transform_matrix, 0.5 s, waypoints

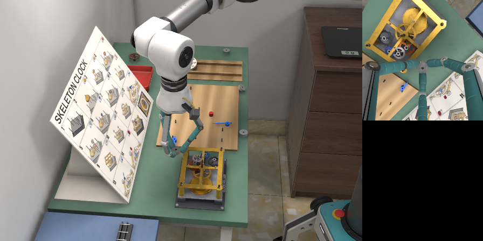R 663 47 96, 0 0 -100, 100 -8 0, 18, tips 0 -14 198, 12 8 198, -15 9 199. Base. Camera 770 931 946, -10 -76 -65, -99 15 -2
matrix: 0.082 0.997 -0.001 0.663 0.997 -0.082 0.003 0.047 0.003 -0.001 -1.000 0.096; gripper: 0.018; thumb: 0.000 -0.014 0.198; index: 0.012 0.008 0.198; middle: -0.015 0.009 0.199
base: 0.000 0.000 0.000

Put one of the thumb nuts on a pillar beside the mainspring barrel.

matrix: -0.370 0.929 0.001 0.664 0.929 0.370 0.005 0.134 0.005 0.003 -1.000 0.088; gripper: 0.003; thumb: 0.000 0.001 0.192; index: -0.011 -0.002 0.188; middle: 0.010 -0.005 0.188
